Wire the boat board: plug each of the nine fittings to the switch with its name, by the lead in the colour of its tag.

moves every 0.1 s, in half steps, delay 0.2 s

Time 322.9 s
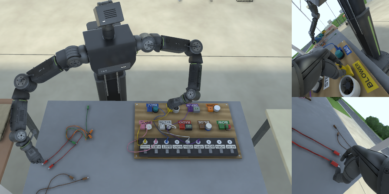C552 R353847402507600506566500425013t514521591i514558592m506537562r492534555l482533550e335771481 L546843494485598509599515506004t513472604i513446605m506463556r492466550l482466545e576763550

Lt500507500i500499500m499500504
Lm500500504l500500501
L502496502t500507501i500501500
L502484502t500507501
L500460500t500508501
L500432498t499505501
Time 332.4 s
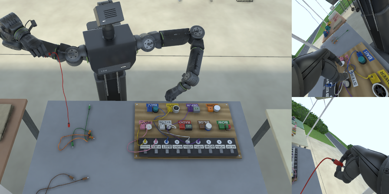C552 R395689447543586472561449440002t515528590i515548592m506538553r492535547l482535543e329718510 L541809483498600496598503522015t513480604i513442605m505463563r491466555l482467550e577744557

hold
hold
hold
hold
hold
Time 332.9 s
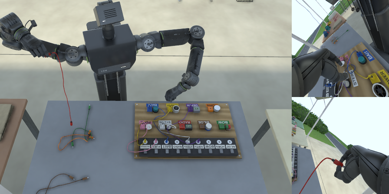C552 R395689447543586472561449440002t515528590i515548592m506538553r492535547l482535543e329718510 L541809483498600496598503522015t513480604i513442605m505463563r491466555l482467550e577744557

hold
Rt500506497i502493495r499501500
hold
hold
hold
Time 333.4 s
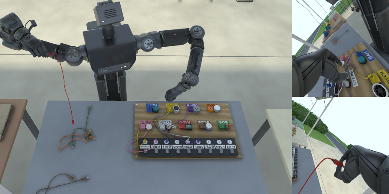C552 R395689447543586472561449440002t515528590i515548592m506538553r492535547l482535543e329718510 L541809483498600496598503522015t513480604i513442605m505463563r491466555l482467550e577744557

hold
hold
hold
hold
hold
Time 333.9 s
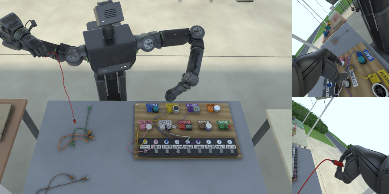C552 R395689447543586472561449440003t514527590i517547591m506538553r491536547l482535543e329718510 L541809483498600496598503522015t513480604i513442605m505463563r491466555l482467550e577744557

R506500493
R512500482t502507497i500494497
R518500471
R522502462
R527504457
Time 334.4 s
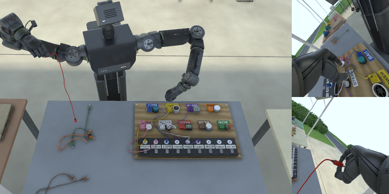C552 R396689446543586472561449440003t514527590i517547591m506538553r491536547l482535543e330718510 L541809483498600496598503522015t513480604i513442605m505463563r491466555l482467550e577744557

R529508451
R531512449
R532518445e511476476
R534524446e511478476
R534532444e512480474
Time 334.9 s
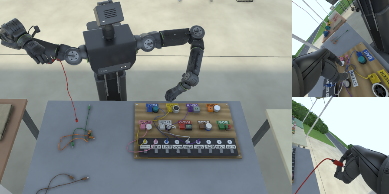C552 R401690437543586472561449440003t514527590i516548591m506538553r491536547l482535543e331713505 L541809483498600496598503522015t513480604i513442605m505463563r491466555l482467550e577744557

R534538446e510484471
R531544447e508490471
R529558451e504498472
R528574453e498510473 L496496499
R529604459e493522476 L489492494
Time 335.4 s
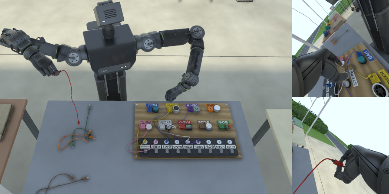C552 R408696426543586472562449440003t514527590i516548591m506538553r491536547l482535543e334709500 L541809483498600496598503522015t513480604i513442605m505463563r491466555l482467550e577744557

R529632469502500498500e488532479 L476488487
R530652486524498491500e486538477 L454484474501498504500
R530660504548496484500e488540471 L434478464503496507500
R531660519570496476500 L413474455506494511500
R533656527583498473500 L402472451507490514500
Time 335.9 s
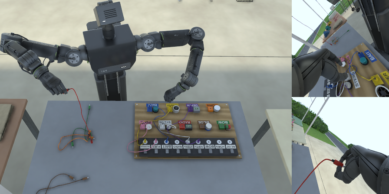C552 R414717418544586475561450438003t514527590i516548591m506538553r491536547l482535543e332713495 L538807481498600496598503522015t513480604i513442605m505463563r491466555l482467550e578746555

R536650534590500470500 L392472449511488517500e494576421
R536648540594504471500 L386472448515486517500
R537644547594508473500e499548457 L379472444519482518500
R540644551595510475500e502554453 L371470442522480521500
R543644556594514479500 L364470439526474524500
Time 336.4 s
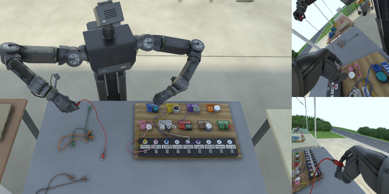C552 R422748424560578521555479419003t514527590i516548591m506538553r491536547l482535543e331723487 L520802471489599502595510528015t513480604i513442605m505463563r491466555l482467550e577761542

R546644561594516483500 L358470437531472527500
R548636563588516490500 L359474440535468528500
R546628563580514496500e508670481 L361476442539468531500
R548622565577512504500e518676492 L359480444546464534500
R553620570575506512500 L354482447553460538500
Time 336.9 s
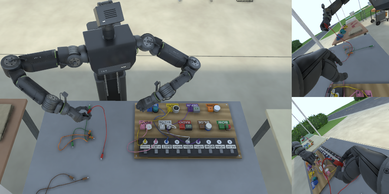C552 R431775435572543555548527417003t514527590i516548591m506538553r491536547l482535543e331738478 L493797459472595517587518546015t513480604i513442605m505463563r491466555l482467550e570775519

R559608572568500518500 L358488454559458539500
R557592567559492523500 L371494463559458539500
R550566555545488522500 L397502476550464535500
R538542543531488517500 L424508490539472529500
R524522530518492510500 L455508501525482517500
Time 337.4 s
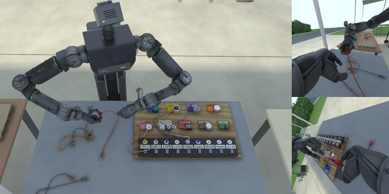C552 R441797448572517567542567438003t514527590i516548591m506538553r491536547l482535543e336769475 L465793449445575537568515572015t513480604i513442605m505463563r491466555l482467550e555784501

R514508519509496506500 L474508507
R508502512
L495502505502498502500
hold
L502500502
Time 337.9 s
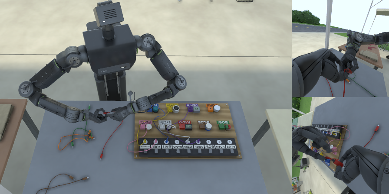C552 R446803454567512573539578451003t514527590i516548591m506538553r491536547l482535543e341777473 L454794448431560541557509582015t513480604i513442605m505463563r491466555l482467550e550790499

hold
hold
hold
hold
hold
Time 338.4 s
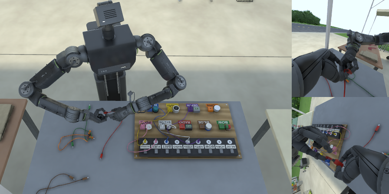C552 R446803455567512573539578451003t514527590i516548591m506538553r491536547l482535543e342777473 L454794448431559541556509582015t513480604i513442605m505463563r491466555l482467550e550790499

hold
Rt502508497i501495498 L497502505498500498500
L490506508
L483512511496500497500
L479516514496500497500
L477518514
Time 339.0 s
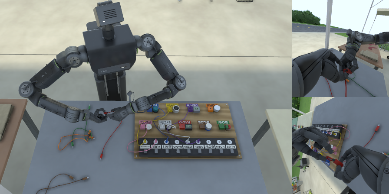C552 R446803455567512573539578451002t515528590i516548592m506538553r491536547l482535543e342777473 L453795448431560541556509582015t513480604i513442605m505463563r491466555l482467550e549790499

L476518515
L481516514e494504499
Ri501493496 L485514513
L490510510
L492508507
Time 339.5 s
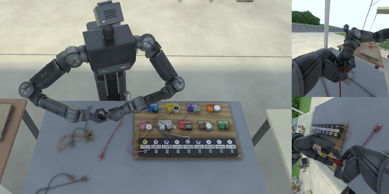C552 R446803455567512573539578451002t515528590i516548592m506538553r491536547l482535543e342777473 L448798450432562540556509582015t513480604i513442605m505463563r491466555l482467550e547792499

hold
hold
hold
hold
hold
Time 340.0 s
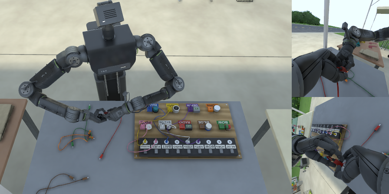C552 R446803455567512573539578451002t515528590i516548592m506538553r491536547l482535543e342777473 L447800451432562540556509582015t513480604i513442605m505463563r491466555l482467550e547792499

hold
hold
hold
hold
hold
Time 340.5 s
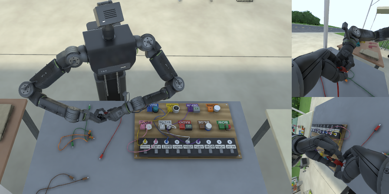C552 R446803455567512573539578451002t515528590i516548592m506538553r491536547l482535543e342777473 L447800451432562540556509582015t513480604i513442605m505463563r491466555l482467550e547792499

Lt500498500i500503500
Lt500495500i500505500
Li500505500
L504498503t500496500i500505500
Lt500496500i501505500
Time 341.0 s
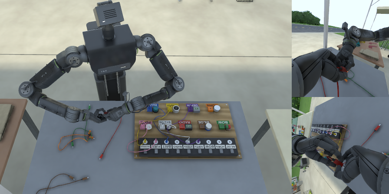C552 R446803455567512573539578451002t515528590i516548592m506538553r491536547l482535543e342777473 L447800451432562540556509582012t513479604i513444605m505464562r491466555l482467550e547792499

Lt500496500i501505500
Lt500496500i501506500
Lt499496500i500506500
Lt500496499i500506498
Lt501489497i502511496m500500498r500500498l500500499
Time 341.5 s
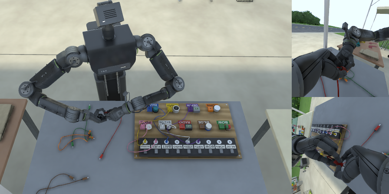C552 R446803455567512573539578451002t515528590i516548592m506538553r491536547l482535543e342777473 L447800451432562540556509582004t513473605i514450606m505464562r491466555l482467550e547792499

Lt501485495i503515494m500500497l501500498
Lr500500497
Lm500500497l501500498
Lm500500497r500500498l500500498
Lr500500498l500500498
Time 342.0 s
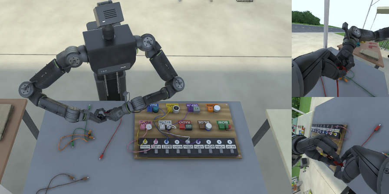C552 R446803455567512573539578451002t515528590i516548592m506538553r491536547l482535543e342777473 L447800451432562540556509582002t513472605i515452606m505463560r492466553l482467548e547792499

hold
Rt500506497 Lm500500497r500500498l500500498
Rt500505498i501495497
Rt500502499i500498499 Lr500499498l500499498
Rt500499500i500501500 Lm500500498r500499498
Ri500501500
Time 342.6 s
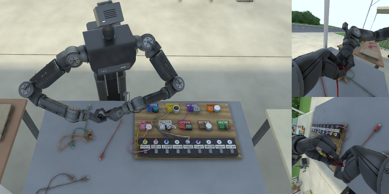C552 R446803455567512573539578451003t515528590i516548591m506538553r491536547l482535543e342777473 L447800451432562540556509582002t513472605i515452606m505463555r492467550l482467545e547792499

Rt500498500i500502500
Rt500498500i500502500 Lm500499499r500499499l500499499
Rt500494500i499507500m500500501r500499501l500500501
Ri499507500m500499505r500499504l501498502
Rt500497500m500498506r500499503l500499503
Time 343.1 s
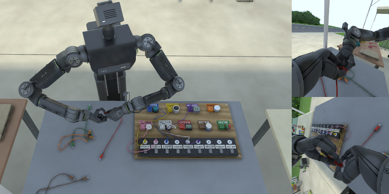C552 R446803455567512573539578451006t515525591i515551592m506538553r491536547l482535543e342777473 L447800451432562540556509582002t512472604i515452606m505463553r492465548l482466544e547792499

Rm500499506r500499505l501498504
Rm500500505r500499504l500499505
R496498497r500499504 L504496501
R488498489r500500502 L511490498
R473500472498498500500r500500502 L524476491499500496500
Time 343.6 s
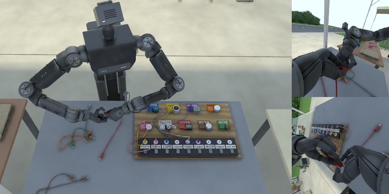C552 R446803455567512573539578451013t515521591i514557592m506536560r491534553l482533547e342777473 L447800451432562540556509582002t512472604i515452606m505462553r492465547l482465543e547792499

R458508456492496500500m499500501 L539458488494500491500
R451522432473484502500 L555434493479506473500
R452540416452470504500m500500501 L567416504465514454500
R461554406433458506500 L570412517451524441500
R471564406423452506500 L568420529442532435500
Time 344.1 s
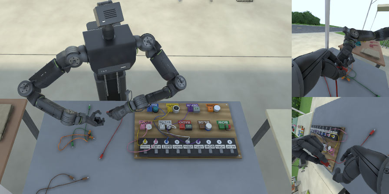C552 R440804448565516574540576449013t515521591i514558592m505536562r491534556l482532550e341775473 L452795449435566538557509582002t512472604i515452606m505462553r492465547l482465543e550788497

R480568408419450505500 L561438539440542436500
R487572414417448505500 L556462546441552441500e534398485
R495574419416446503500 L547504547448560446500e528424496
R497578426416444503500 L540542543459562453500e522458505
R502580431417444505500 L526566532472550466500e505492505
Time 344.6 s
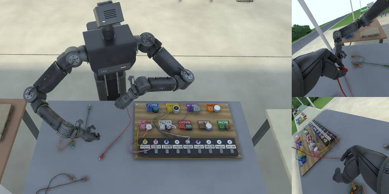C552 R434818429541553574557548433013t515521591i514558592m506536563r491534556l482532550e349782466 L466782454475595517577508563002t512472604i515452606m505462553r492465547l482465543e558768492

R503582435417444505500 L514570521484534478500
R506584444422444504500 L503556513
R506582454427448505500 L498538510
R506572471440458504500
R505560485454468505500 L499510506500502498500
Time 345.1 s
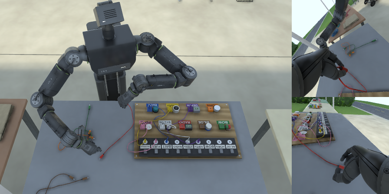C552 R433835414517587545581513443013t515521591i514558592m506536563r491534556l482532550e357788463 L472792459501600502593499536002t512472604i515452606m505462553r492465547l482465543e560765493

R505540495471480502500
R504526501
R504514503
R504506503
hold
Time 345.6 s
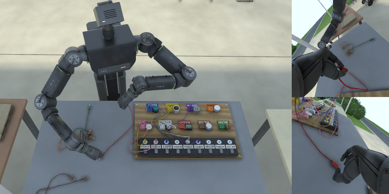C552 R433846410509597521592500460013t515521591i514558592m506536563r491534556l482532550e360792464 L472795459502600502594498535002t512472604i515452606m505462553r492465547l482465543e560766493

L500498502
hold
hold
hold
R506508499500516500500
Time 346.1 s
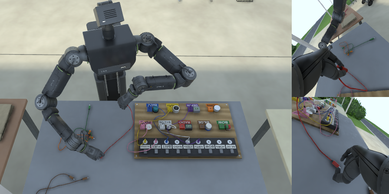C552 R434847410509598520592500461013t515521591i514558592m506536563r491534556l482532550e361792464 L472795459502600502594498535002t512472604i515452606m505462553r492465547l482465543e560766493

R513518497500532500500
R517528495500534500500
R517536495500528500500
R513538497
R511534498
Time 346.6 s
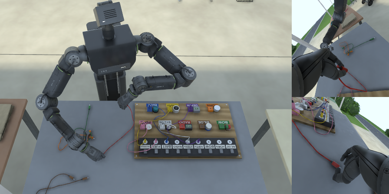C552 R436850409511598519586500448013t515521591i514558592m506536563r491534556l482532550e361794465 L471795459502600502594498535002t512472604i515452606m505462553r492465547l482465543e560766493

R506528499
R504520501
R502514502
R502510502
hold
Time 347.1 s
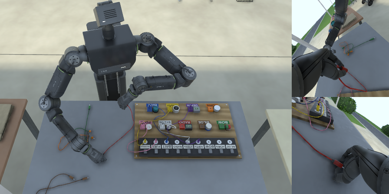C552 R437856408512598518583500444013t515521591i514558592m506536563r491534556l482532550e364797466 L471795459502600502594498535002t512472604i515452606m505462553r492465547l482465543e560766493

hold
Rt499500500
hold
hold
hold
Ri499500501
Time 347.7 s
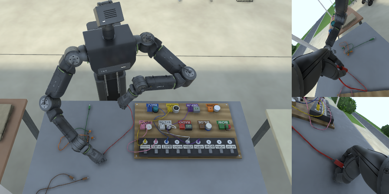C552 R438857408512598518583500444013t515521590i514557591m506536563r491534556l482532550e365797466 L472795459502600502594498535002t512472604i515452606m505462553r492465547l482465543e560766493

Rt500505501i500496501
hold
Ri500495500
Ri501495500
Ri501495500
Rt500502500i501495500
Ri500495500
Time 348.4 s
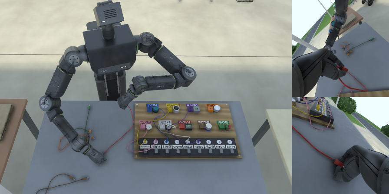C552 R437857408512598518583500444005t515526590i515551592m506536563r491534556l482532550e365797466 L471795459502600502594498535002t512472604i515452606m505462553r492465547l482465543e560766493

Rt500500499i500499499
Rt500502499i500497498m500500498r500500498l501501499
Rt500505498i501495497m500500497l501500498
R499496504r500500497 L508498500498500500500
R499484504t500507498i501494498m500500497l501500498 L524496495496498497500
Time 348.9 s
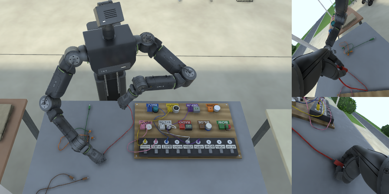C552 R438857408512598518583500444004t515526590i515548591m506537562r491534555l482533549e365797466 L472795459502600502594498535002t512472604i515452606m505462553r492465547l482465543e560766493

R503460507t501505498i501495498m500500497r500500498l501500498 L554498485493496494500
R508428510t500503499i500497499r500500498 L589502474490494490500
R517402518508498491500m500500497r500500498l500500498 L620508462486494487500
R529384527525494477500r500501498l500501499 L640516454486492487500
R540382535543492460500 L650522450488492489500
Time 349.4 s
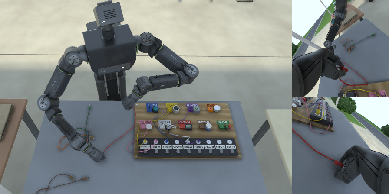C552 R438851409512598518583500444003t515527590i515548592m506537557r492534552l483533546e363796466 L481795456505600498593496537002t512472604i515452606m505462553r492465547l482465543e564764497

R548390543558490449500t501504499i501496498m500501499r500501498l500501499 L652528446492492490500
R555402550567494443500t501505498m500501498 L652534446493492492500
R562412556572500441500t501506498i501495497r500501498l500501499 L652538446497492495500
R570420564575508444500i501494497r500501498l500501499 L652546446500492500500
R577428571579516453500t501506498m500500499l500501499 L650554446504494503500
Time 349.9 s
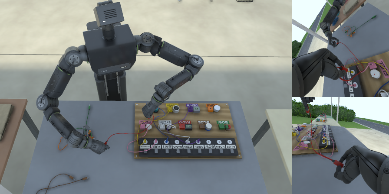C552 R447829417536580548584495446003t515527590i516548592m506538554r492535549l482534544e362793464 L510800445512599492590493542002t512472604i515452606m505462553r492465547l482465543e573762513

R584436577583520466500t501507498i501493497e522530521 L646564447505494507500
R591442582585522483500r500501499l500500499 L640578448508494510500
R591448582584520499500 L624590453510494512500
R589454580579514514500 L604602461510494512500
R584460575574506528500 L576600471508496510500e472536459
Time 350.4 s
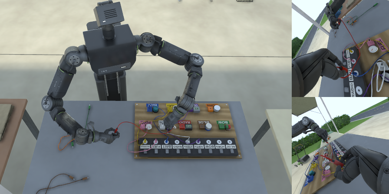C552 R464815432558535574577507436003t515527590i515548592m506538553r492536547l482535543e367799467 L539812435507600496589495546002t512472604i515452606m505462553r492465547l482465543e574763517

R581464570566496536500 L547588481507498508500
R573470562556492534500 L522568490
R563474552539490527500 L507544497
R545480540523492517500 L500524500
R527484526
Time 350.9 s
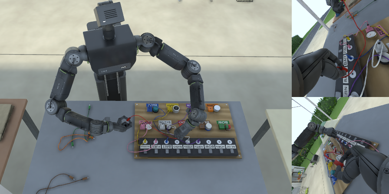C552 R480807447555510583570549448003t515527590i515548592m506538553r492536547l482535543e373799462 L552829430501600502588499547002t512472604i515452606m505462553r492465547l482465543e569770511

R515490515t500505498i501495497 L498502502
Rt500503499i501496498r500500501l500500501
Rm500500501r500499501
Rm500500502r500499502l501499502
hold
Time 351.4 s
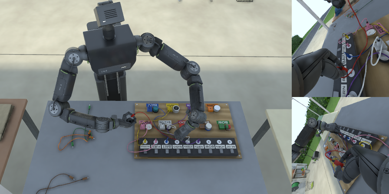C552 R485804451552507585569556454003t515527591i515548592m506538553r492536547l481535543e379798458 L552832430501600502588498547002t512472604i515452606m505462553r492465547l482465543e568771510

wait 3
R496498501 L496496501
hold
hold
R496500501
L498498502
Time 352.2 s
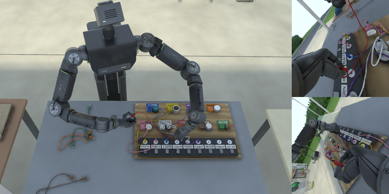C552 R485804451552507585569556454003t515527591i516548592m506538555r492535549l482534545e378798458 L552831430501600502588498547002t512472604i515452606m505462553r492465547l482465543e568771510

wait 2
L499508504496498501500
L499516504489498502500
L501526506487500501500
L501530506489500502500
L499528504
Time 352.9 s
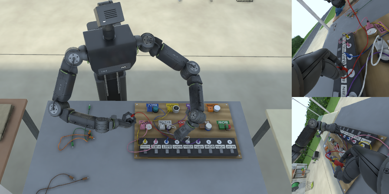C552 R485804451552507585569556454003t515527591i516548592m506538555r492535549l482534545e378798458 L552833430500600499588500548002t512472604i515452606m505462553r492465547l482465543e568772511

L498526502
L498520502
L498518502
L498514502
L498512502
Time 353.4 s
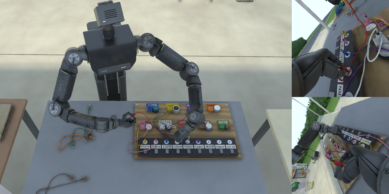C552 R485804451552507585569556454003t515527591i516548592m506538555r492535549l482534545e378798458 L552838430500600495588503548002t512472604i515452606m505462553r492465547l482465543e567775512

L498510502
hold
hold
L500502502
hold
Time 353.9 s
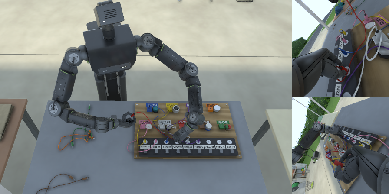C552 R485804451552507585569556454003t515527591i516548592m506538555r492535549l482534545e378798458 L552840430500600495588503548002t511471604i515452606m505462553r492465547l482465543e567776511

hold
L500506502
L500508502
L498512502
L498512502
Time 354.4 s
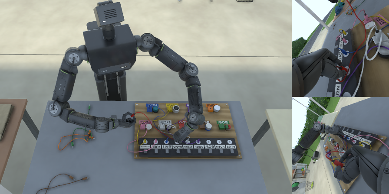C552 R485804451552507585569556454003t515527591i516548592m506538555r492535549l482534545e378798458 L552840430500600495588503548002t511471604i515452606m505462553r492465547l482465543e567776511

L498514502
L500512502
L499512504
hold
hold
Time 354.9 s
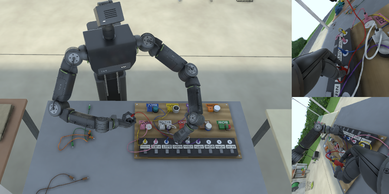C552 R485804451552507585569556454003t515527591i516548592m506538555r492535549l482534545e378798458 L552841430500600495588503548002t511471604i515452606m505462553r492465547l482465543e566777511

L499514504t503484495i501516494r500499499
L499516504t503483494i502518493
Rt501503498m500499501r500500501 Lt504482494
L500516502t504482494
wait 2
L500504502t504483495i503517493
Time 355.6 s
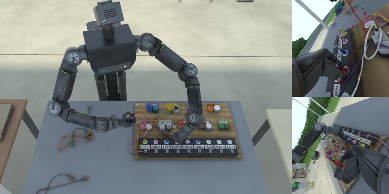C552 R485804451552507585569556454003t515526590i516548592m506537556r492535550l482534545e378798458 L552842430500600494588503548001t510471604i513452606m505462552r492464547l482465543e566777511

L500494502
L500492502t504485495i503516494
Li503515494
L499496504t503485495i502515494
hold
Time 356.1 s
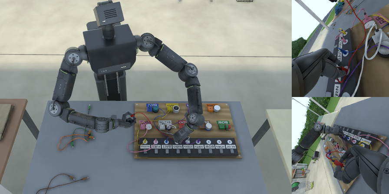C552 R485804451552507585569556454003t515526590i516548592m506537556r492535550l482534545e378798458 L552841430500600495588503548002t511471605i514452606m505462553r492464547l482465543e566777511

hold
hold
Lt503487496
Lt503492497i500510496m500500502r500501501l500500501
Lt502501499i498499498m500500505r500502505l501502503
